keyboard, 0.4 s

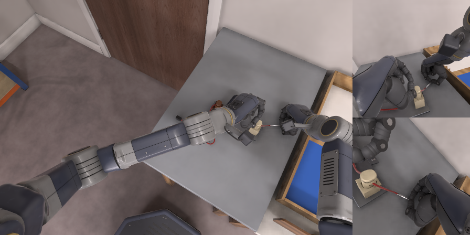R 318 735 280, -16 99 -6, 7 7 100, 0, tips 17 38 106, 19 52 108, 7 45 62, -10 43 56, -22 41 51. L 221 648 274, 60 80 -4, -46 31 -83, 0, tips 17 -39 105, 19 -51 107, 7 -44 64, -10 -42 57, -22 -41 52. Base. Camera 1493, -4 92 39, 100 4 0

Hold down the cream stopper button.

R> r2 z7 thumb 0 -7 1 index -1 10 1 middle 0 -1 5 ring 0 -2 3 little 0 -1 2 L> a69 r26 w13 z12 thumb 0 11 2 index -2 -15 1 middle 0 1 9 ring 0 2 7 little 0 2 5
